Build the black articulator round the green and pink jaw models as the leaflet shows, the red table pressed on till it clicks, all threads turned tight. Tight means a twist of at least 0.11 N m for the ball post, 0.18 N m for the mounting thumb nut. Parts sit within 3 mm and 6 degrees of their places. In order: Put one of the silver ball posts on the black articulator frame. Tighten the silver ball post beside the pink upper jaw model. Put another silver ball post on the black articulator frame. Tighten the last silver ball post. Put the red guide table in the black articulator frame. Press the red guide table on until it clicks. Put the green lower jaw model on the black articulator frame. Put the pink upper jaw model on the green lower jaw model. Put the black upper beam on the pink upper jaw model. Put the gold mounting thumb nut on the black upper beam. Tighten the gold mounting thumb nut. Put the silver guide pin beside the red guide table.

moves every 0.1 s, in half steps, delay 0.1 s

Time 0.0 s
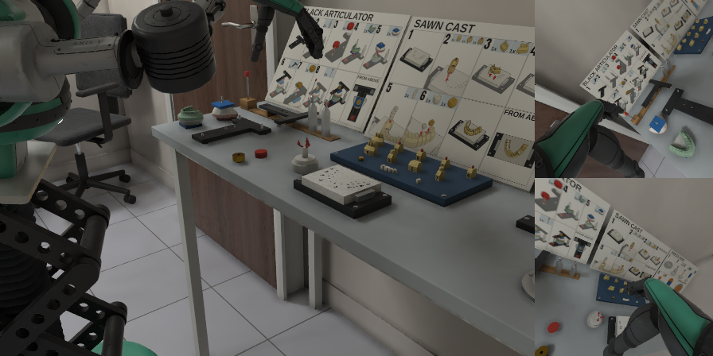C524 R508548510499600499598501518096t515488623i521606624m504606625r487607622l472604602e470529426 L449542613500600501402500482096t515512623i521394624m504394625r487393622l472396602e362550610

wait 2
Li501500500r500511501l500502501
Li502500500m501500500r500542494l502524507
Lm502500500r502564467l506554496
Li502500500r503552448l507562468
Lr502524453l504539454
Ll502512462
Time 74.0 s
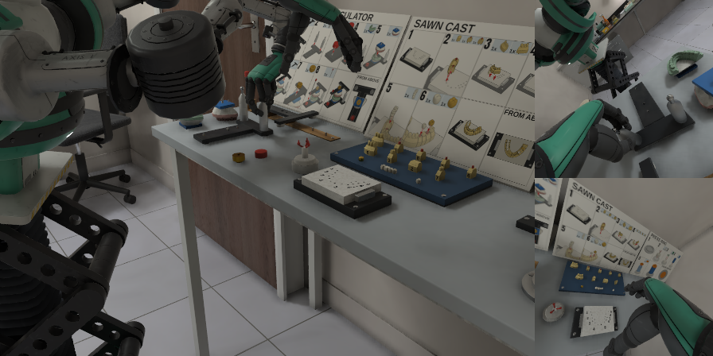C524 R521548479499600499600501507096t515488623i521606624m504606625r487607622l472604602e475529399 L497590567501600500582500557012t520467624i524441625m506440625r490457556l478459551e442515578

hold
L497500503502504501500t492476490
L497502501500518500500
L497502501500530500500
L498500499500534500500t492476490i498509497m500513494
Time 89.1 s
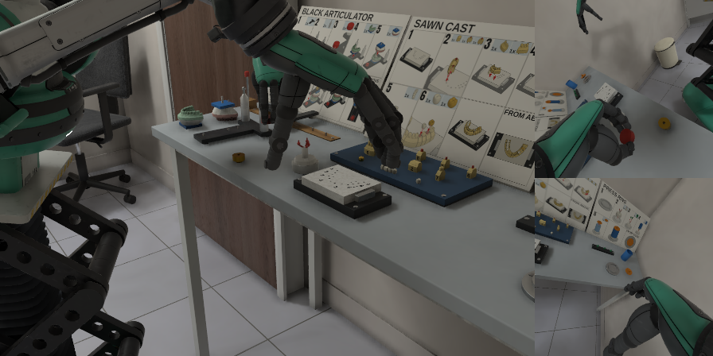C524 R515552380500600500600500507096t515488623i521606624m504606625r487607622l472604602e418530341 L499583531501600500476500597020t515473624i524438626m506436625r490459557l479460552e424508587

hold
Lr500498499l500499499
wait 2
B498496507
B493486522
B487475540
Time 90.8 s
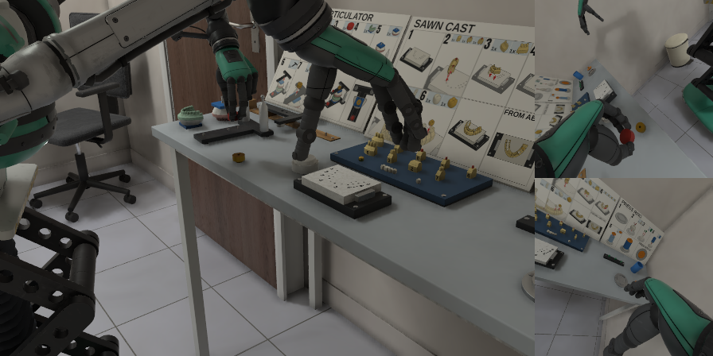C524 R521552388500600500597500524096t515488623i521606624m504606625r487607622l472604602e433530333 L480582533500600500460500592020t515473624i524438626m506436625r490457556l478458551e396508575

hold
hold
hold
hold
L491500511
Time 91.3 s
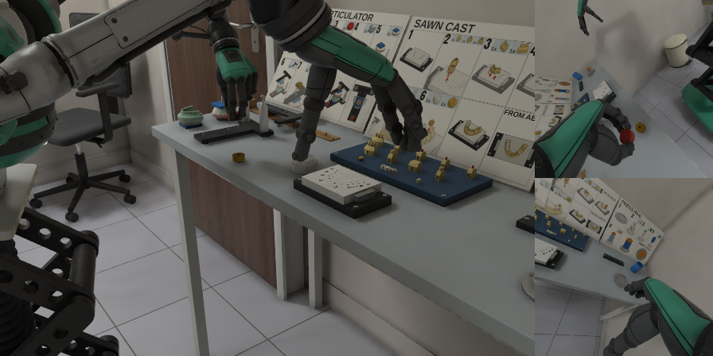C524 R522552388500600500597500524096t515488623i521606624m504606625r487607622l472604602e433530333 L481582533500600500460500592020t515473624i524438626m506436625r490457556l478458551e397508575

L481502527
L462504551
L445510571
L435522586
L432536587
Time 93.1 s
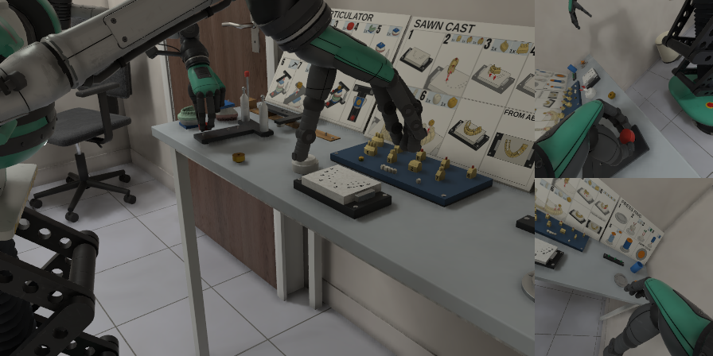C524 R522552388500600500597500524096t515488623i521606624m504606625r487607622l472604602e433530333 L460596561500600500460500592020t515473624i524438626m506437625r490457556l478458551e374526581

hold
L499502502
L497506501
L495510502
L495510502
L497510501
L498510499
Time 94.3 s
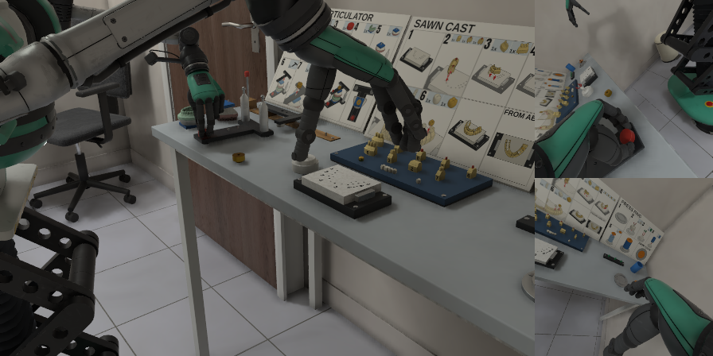C524 R522552388500600500597500524096t515488623i521606624m504606625r487607622l472604602e433530333 L460600562500600500460500592020t515473624i524438625m506437625r490457556l478458551e374527581

L500500500
hold
hold
hold
hold
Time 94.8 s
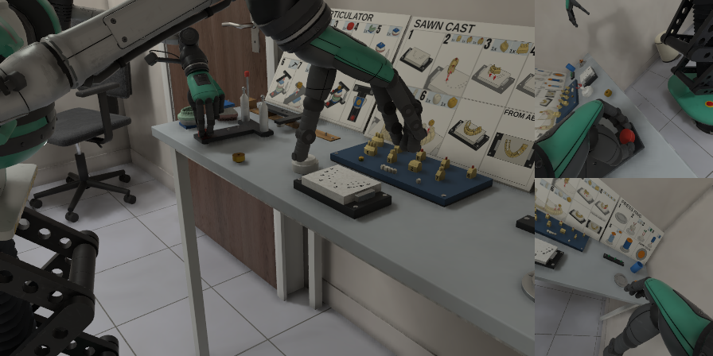C524 R522552388500600500597500524096t515488623i521606624m504606625r487607622l472604602e433530333 L460600562500600500460500592020t515473624i524438625m506437625r490457556l478458551e374527581

hold
Lt501488497i499506498m499506498
Lt500495499i500502499m500502499
Lt500501500i500499500m500499500
Lt500501500i500499500
Lt500502500i500498500m500498500
Lt500502500i500498500m500498500
Lt500505500i500494500m500494500r500500501l500500501
L500498500i500492500m500494500r500500503l500500503
Li500494500r500501503l500501503
Lt500501500r500502506l501502505
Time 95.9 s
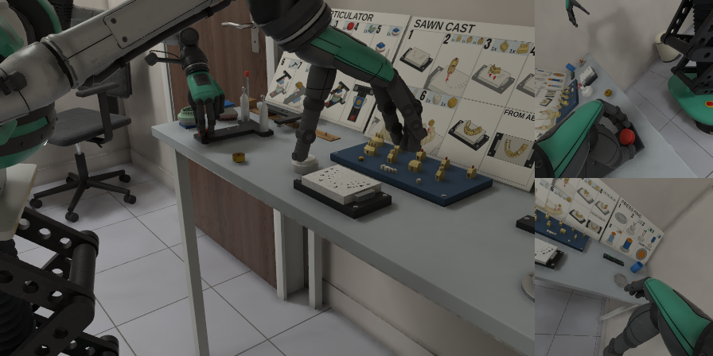C524 R522552388500600500597500524096t515488623i521606624m504606625r487607622l472604602e433530333 L460600562500600500460500592034t515479625i524430625m506430625r490458558l478459553e374527581

Lt500498500r500501504l500501503
Lr500500504
L500498500r500500502l500500502
L499492502r500500502
L498486504r500500502
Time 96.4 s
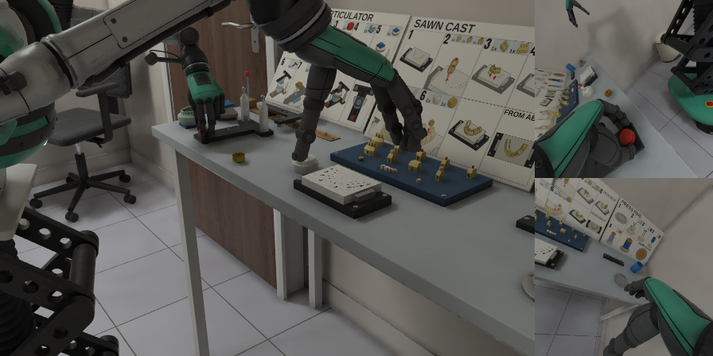C524 R522552388500600500597500524096t515488623i521606624m504606625r487607622l472604602e433530333 L460600562500600500460500592034t515478625i524429625m506429625r490459563l478460557e374527581

L497480507r500500502l501500501
L495478511r500501501
L492482519r500501501l500500501
L489492526
L490502524l500501501
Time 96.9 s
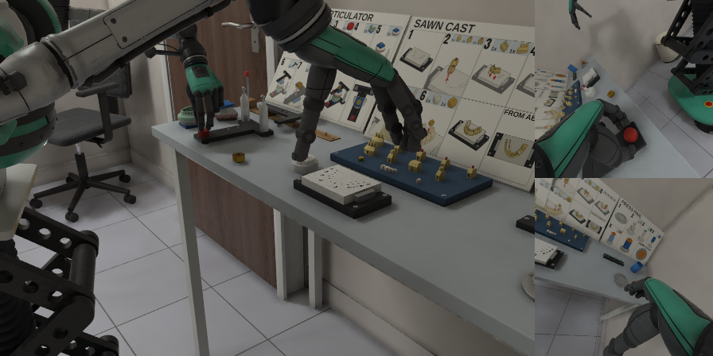C524 R522552388500600500597500524096t515488623i521606624m504606625r487607622l472604602e433530333 L458595565500600500460500592034t515478625i524429625m506429625r490460566l478460559e371529581

L494508515
L496512505
L499512502
L500512500
L500518500
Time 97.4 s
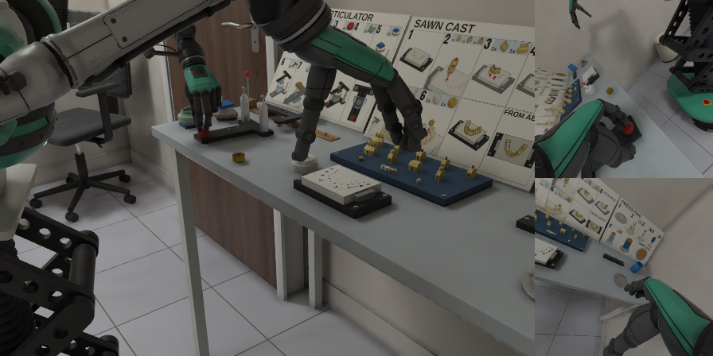C524 R521552388500600500597500524096t515488623i521606624m504606625r487607622l472604602e433530333 L457597567500600500460500592034t515478625i524429625m506429625r490460566l478461559e371529581

L499520502i499499500
L498522504
L498520504502498501500m500498502
Li499497501m500497502
L498514504i499497502
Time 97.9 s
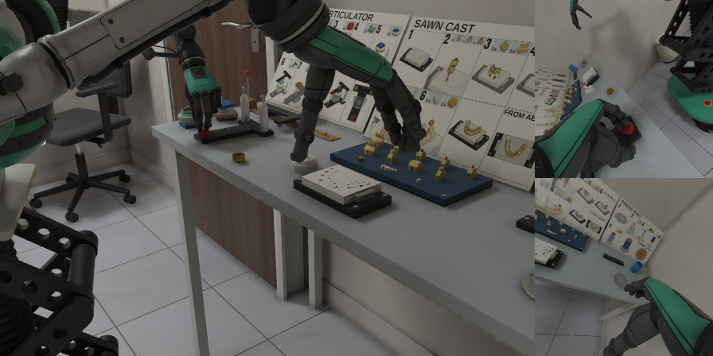C524 R521552388500600500597500524096t515488623i521606624m504606625r487607622l472604602e433530333 L457597567501600499460501592032t515478625i524431624m506431624r490460566l478461559e371530581

L498506504i499496502m501496502
L501498503
L501490503
L500488500m500497501
Li501500500m499500500
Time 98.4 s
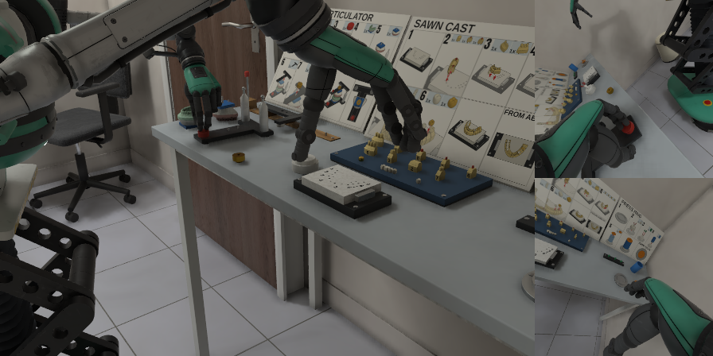C524 R522552388500600500597500524096t515488623i521606624m504606625r487607622l472604602e433530333 L457596568500600500460500592036t515478625i523427626m507427626r490460566l478461559e370531581

Li501501499m500502499
Li501502499m500502499
hold
L501496503500496500500t500505500i500496500m500496500
L499490508500486500500t500510500i500490500m500490500
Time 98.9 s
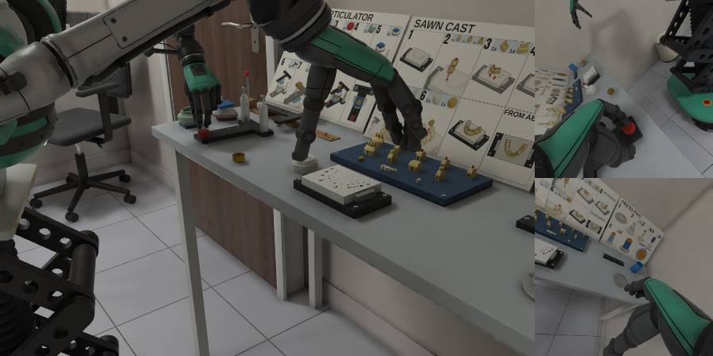C524 R522552388500600500597500524096t515488623i521606624m504606625r487607622l472604602e433530333 L457595568500600500459500591036t515478625i524428625m507428625r490460566l478461559e370531581

L492478519500468500500t500515500i500485500m500485500
L487466532500448500500t500517500i500483500m500483500
L483458543500428500500
L480456550499414502500
L478464554501406503500e442554463
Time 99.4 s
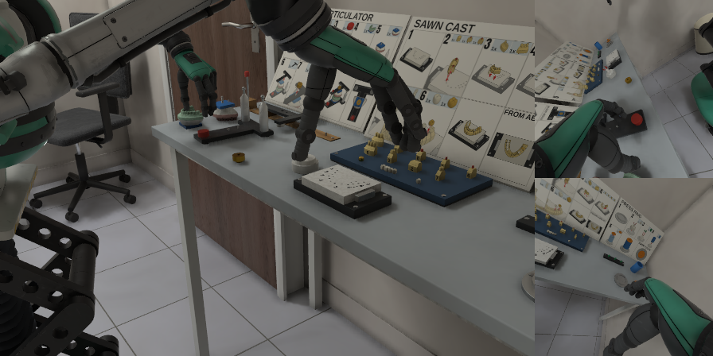C524 R522552388500600500597500524096t515488623i521606624m504606625r487607622l472604602e433530333 L454587576500600500421501561075t515498625i524408625m507408626r490460566l478461559e356551575

L479478556501404503500
L479496556501406503500
L480510554500406500500
L482520551502410501500
L484522545502420501500
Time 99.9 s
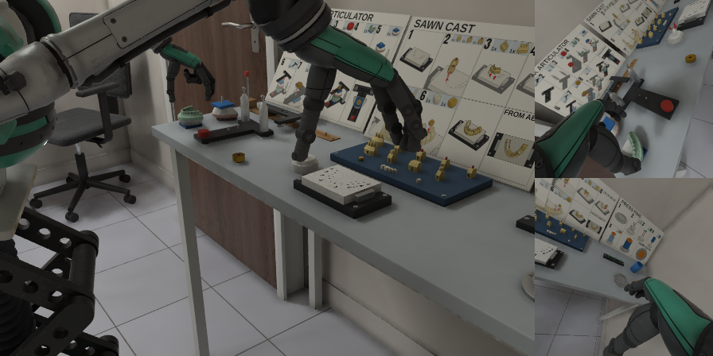C524 R522552388500600500597500524096t515488623i521606624m504606625r487607622l472604602e433530333 L449586590500600499402500483076t515499625i524408625m507408626r490460566l478461559e345559567

L486522535502438501500
L491520522500460500500
L495514511502478501500
hold
hold
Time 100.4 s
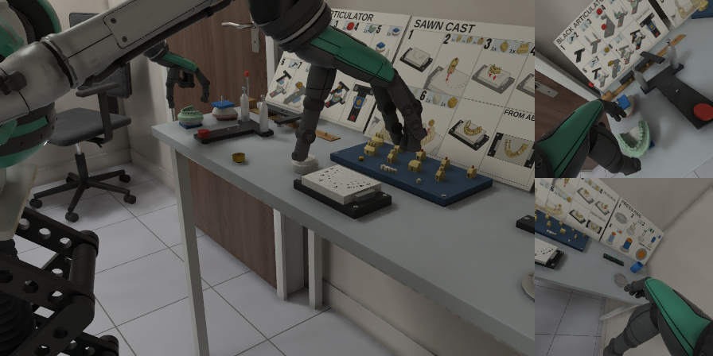C524 R522552388500600500597500524096t515488623i521606624m504606625r487607622l472604602e433530333 L447590595501600500413501451076t515499625i524408625m507408626r490460566l478461559e344561565

hold
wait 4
L499510497
L499522497e494498498
L499538497e493500495
L499546497498500499500e494504493
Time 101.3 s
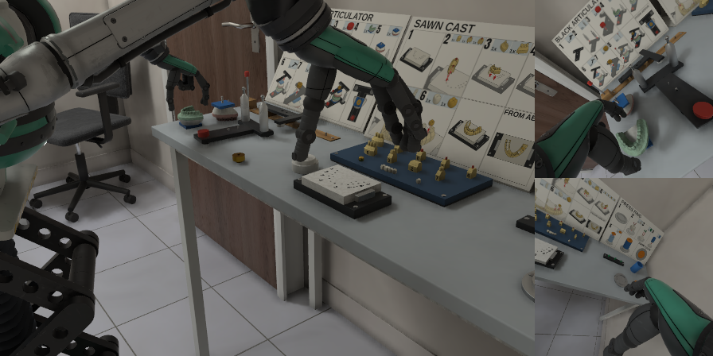C524 R522552388500600500597500524096t515488623i521606624m504606625r487607622l472604602e433530333 L447593595500600501413500451076t515499625i524408625m507407626r490460566l478461559e343561565

L499542497
L498530499
hold
hold
hold
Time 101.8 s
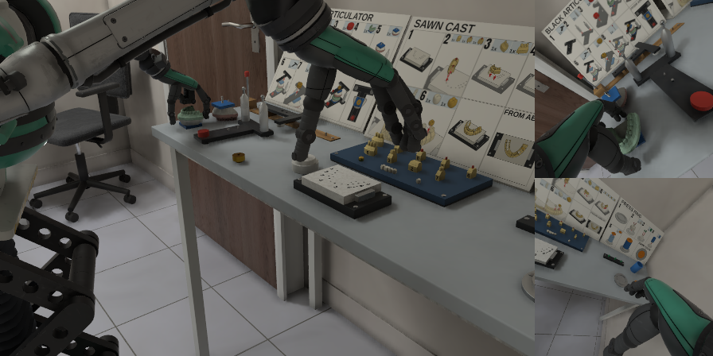C524 R522552388500600500597500524096t515488623i521606624m504606625r487607622l472604602e433530333 L447601595500600500413500451076t515499625i524408625m507407626r490460566l478461559e342562564

L500500500
hold
Lt500496500i500505500m500505500
hold
Lt500496500i500505500m500505500
Lt500496500i500505500m500505500
Lt500496500i500505500m500505500
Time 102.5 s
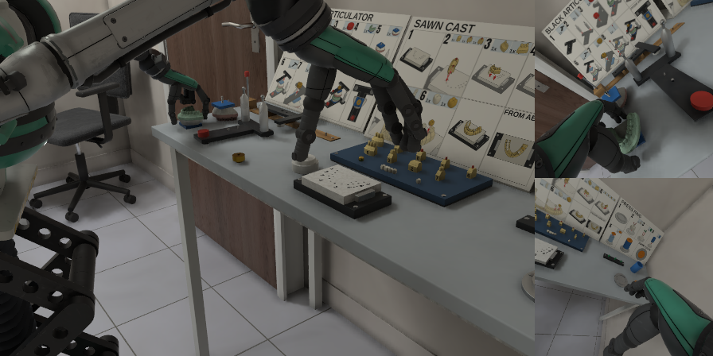C524 R522552388500600500597500524096t515488623i521606624m504606625r487607622l472604602e433530333 L447601595500600500413500451066t515494625i524414625m507413626r490460566l478461559e342562564

Lt500496500i500505500m500505500
Lt500496500i500505500m500505500
Lt500496500i500505500m500505500
Lt500496500i500505500m500505500
Lt500496500i500505500m500506500
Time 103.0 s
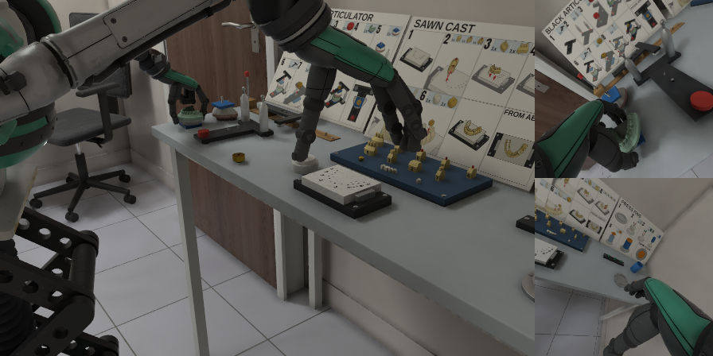C524 R522552388500600500597500524096t515488623i521606624m504606625r487607622l472604602e433530333 L447601595500600500413500451052t515489625i524422625m506421626r490460566l478461559e342562564

Lt500496500i500505500m500506500
Lt500500499i500501500m500501500
Lt501493500i499502500m500502499r500500499
Lt501486499i499505499m500505498r500500497l501500497
Lt501481498i499508499m499508498
Lr500500497
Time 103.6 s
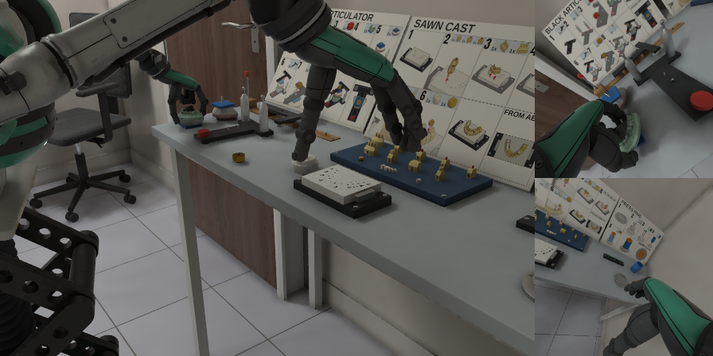C524 R522552388500600500597500524096t515488623i521606624m504606625r487607622l472604602e433530333 L447601595500600500413500451048t515486625i523423625m507424625r490460564l479461558e342562564

L501492498t501482497i499511498m500511497r500500497l501499497
L501484498r500500497
L507466494r500500497
L516448487r500500497l500500498
L532430474500502500500
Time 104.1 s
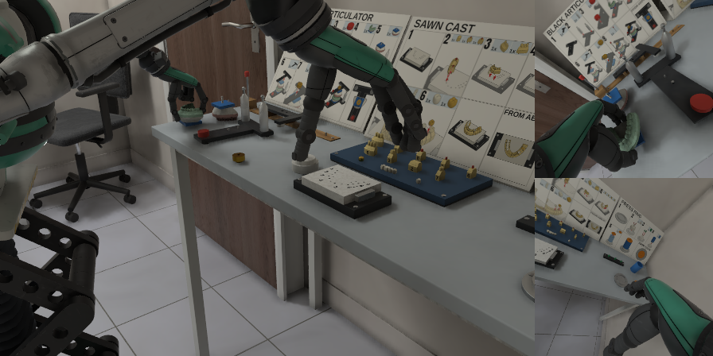C524 R522552388500600500597500524096t515488623i521606624m504606625r487607622l472604602e433530333 L447597594500600500413500451046t515486624i523424625m507425625r490460560l479460554e344561565

L548422461r500499497l500500498
L561428451
L571450442499502502500e559428552
L577484438r499499499l500499499e562414549
L579518437e571402542
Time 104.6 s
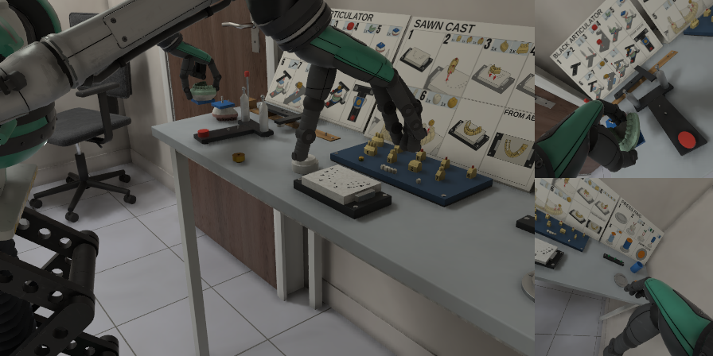C524 R522552388500600500597500524096t515488623i521606624m504606625r487607622l472604602e433530333 L461581583500600500412500453046t515486624i523424625m507425625r490459557l479460552e357546577

L568542444
L553554455i500509499r500498499l500499499
L536550469
L520536482499502497500
L507520492
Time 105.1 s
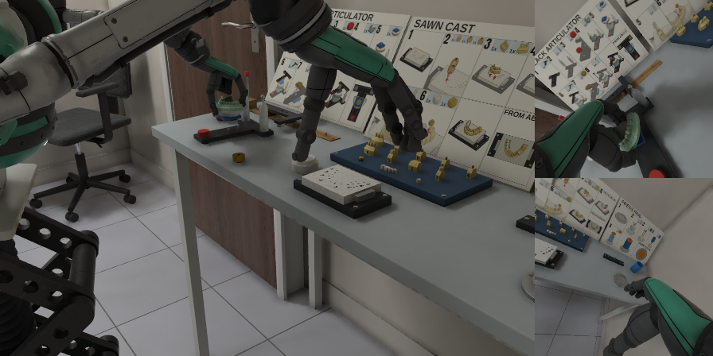C524 R522552388500600500597500524096t515488623i521606624m504606625r487607622l472604602e433530333 L476592571499600500412500453046t515486624i524424625m507425625r490457556l478458551e373528581

hold
L500500500
hold
hold
hold
L500502500503496499500
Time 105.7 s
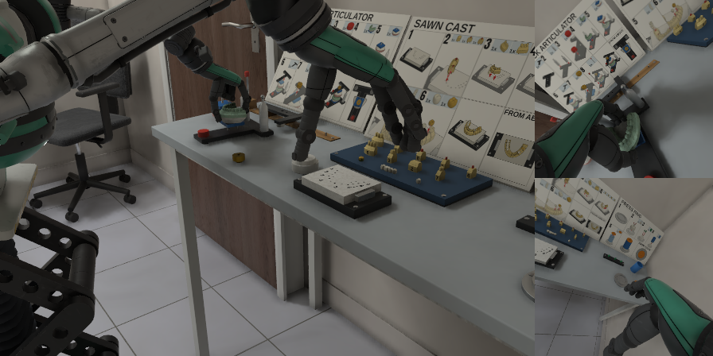C524 R522552388500600500597500524096t515488623i521606624m504606625r487607622l472604602e433530333 L476594570500600500411500453046t515486624i524424625m507425625r490457556l478458551e373527581

L502506501503494499500
L502510501
L500510500500498500500
L500510500
L500510500
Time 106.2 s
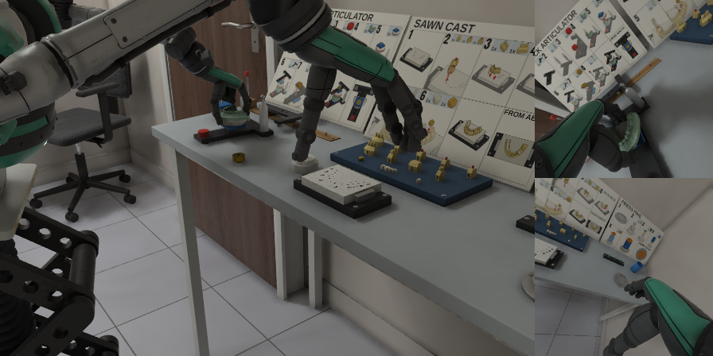C524 R522552388500600500597500524096t515488623i521606624m504606625r487607622l472604602e433530333 L477596571501600501413501451046t515486624i524424625m507425625r490457556l478458551e375526581

L500508500
L498506499
L498504499
L500504500
L500504500
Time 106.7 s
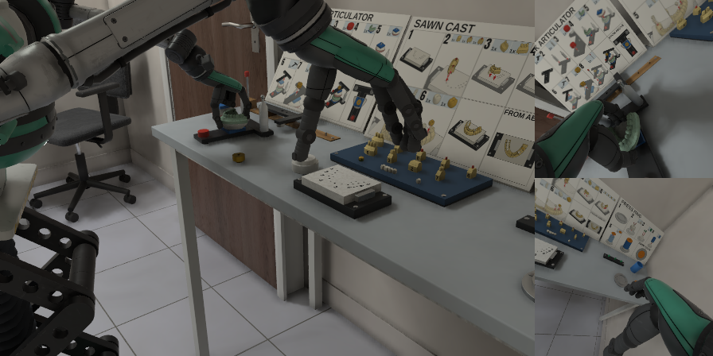C524 R522552388500600500597500524096t515488623i521606624m504606625r487607622l472604602e433530333 L477598571501600501413501451046t515485624i524425625m507425625r490457556l478458551e375526581

hold
hold
Lt500491499i499505499m499505499
Lt500499500i500501500m500501500
Lt500501500i500499500m500499500
Lt500501500i500498500m500498500
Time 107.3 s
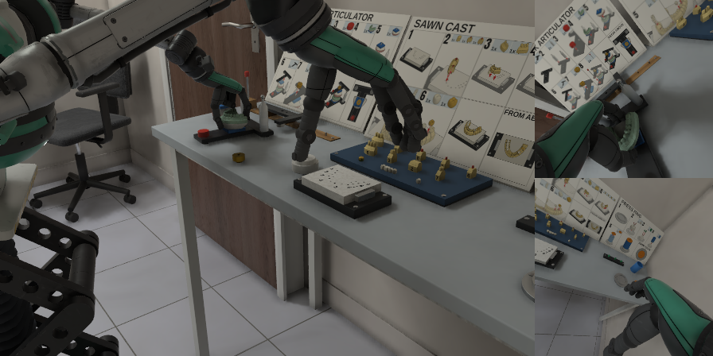C524 R522552388500600500597500524096t515488623i521606624m504606625r487607622l472604602e433530333 L477598571501600501413501451045t515485624i524425625m507425625r490457556l478458551e375526581

Lt500501500i500498500m500498500
Lt500502500i500497500m500497500
Lt500508500i500491500m500492500r500502502l500501502
Lt500512500i500488500m500488500r500501504l500501503
Lt500509500r500503505l501502506
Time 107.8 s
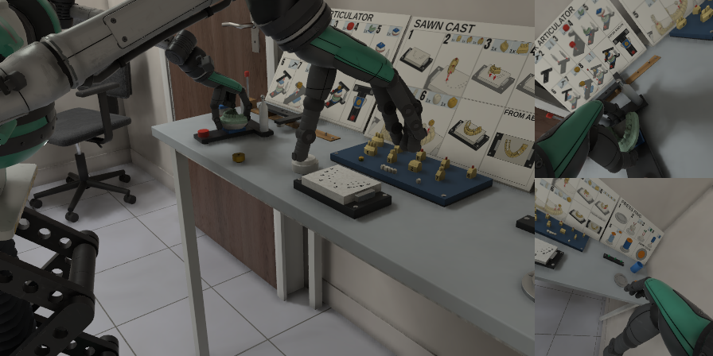C524 R522552388500600500597500524096t515488623i521606624m504606625r487607622l472604602e433530333 L477598571501600501413501451057t515490624i524418625m507419625r490458557l478459552e375526581

Lt500503500r500501506l500500504
Lr500500504l500500502
Lr500500504l500500502
Lr500500502
Lr500500502
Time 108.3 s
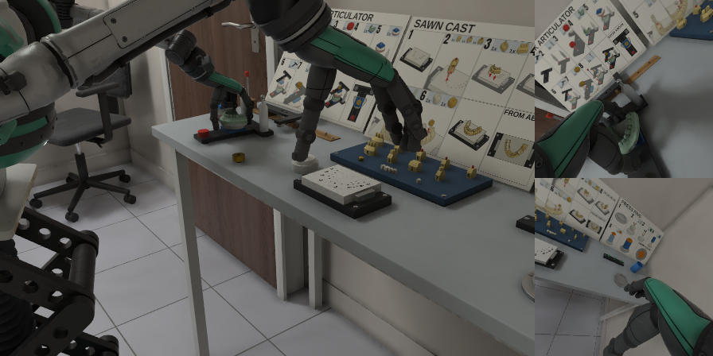C524 R522552388500600500597500524096t515488623i521606624m504606625r487607622l472604602e433530333 L477598571501600501413501451070t515496624i524411625m507411625r490460565l478460557e375526581

L500494500l500500502
L500484500r500500501
L500468500
L499446502l501501501
L499426508
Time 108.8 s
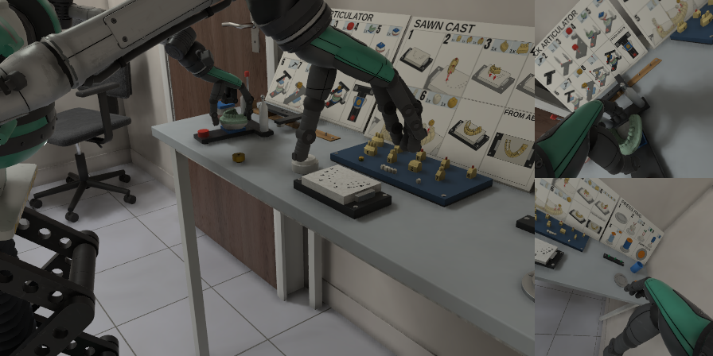C524 R522552388500600500597500524096t515488623i521606624m504606625r487607622l472604602e433530333 L477592571501600501413501451070t515496624i524411625m507411625r490460566l478460559e373527581

L495412524500498500500
L491414544
L486430572499498502500
L481462594499496502500
L478502608
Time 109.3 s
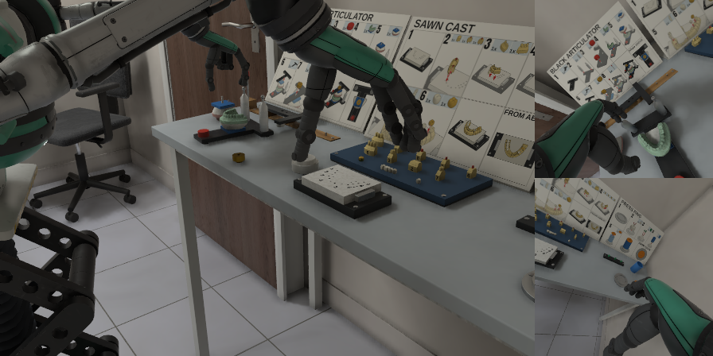C524 R522552388500600500597500524096t515488623i521606624m504606625r487607622l472604602e433530333 L474574584501600500414501449070t515496624i524411625m507411625r490460566l479461560e367533580

L478536608500496500500
L481556596500496500500
L484558576500496500500
L489544547e497496501
L494526526502498501500e498494499
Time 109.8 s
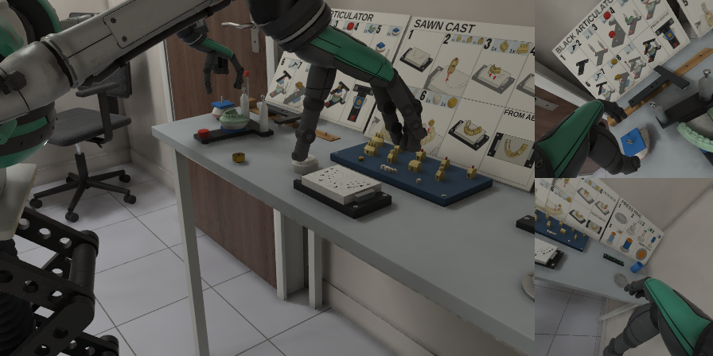C524 R522552388500600500597500524096t515488623i521606624m504606625r487607622l472604602e433530333 L470585606500600499415500447070t515496624i524411625m507411625r490460566l479461560e364538580

hold
L501500503
hold
hold
L498508499t500497500i499502500m500502500
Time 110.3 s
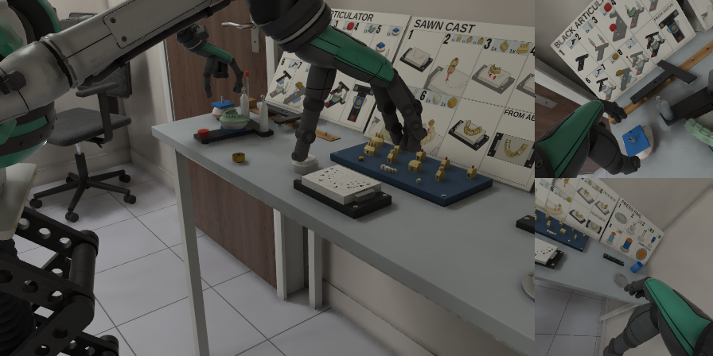C524 R522552388500600500597500524096t515488623i521606624m504606625r487607622l472604602e433530333 L470587607500600500416500446070t515496624i524411625m507411625r490460566l479461560e364537580

L498516499t500496500
L496530498t500490500i499504500m499504500r500500499l500500499
L498536499t500498500i500501500m500501500r500500501l500499500
L498534499t500492500i500504500m500504500r500500499l500500499
L500522500t500503500i501500500m500501500r500500501l500500501
